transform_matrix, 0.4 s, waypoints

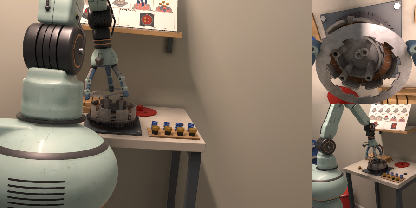R 370 -130 119, -4 -17 -98, 62 77 -16, 132, tips 0 -75 149, 64 36 149, -64 37 149. Base. Camera -1035 -135 431, 97 -11 -24, -9 -99 9
matrix: -0.784 0.619 -0.042 0.370 0.616 0.769 -0.170 -0.130 -0.073 -0.160 -0.984 0.119; gripper: 0.132; thumb: 0.000 -0.075 0.149; index: 0.064 0.036 0.149; middle: -0.064 0.037 0.149
base: 0.000 0.000 0.000

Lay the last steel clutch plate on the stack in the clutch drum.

matrix: -0.657 0.754 -0.004 0.371 0.754 0.656 -0.035 -0.148 -0.024 -0.026 -0.999 0.115; gripper: 0.117; thumb: 0.000 -0.061 0.152; index: 0.045 0.025 0.153; middle: -0.043 0.025 0.153
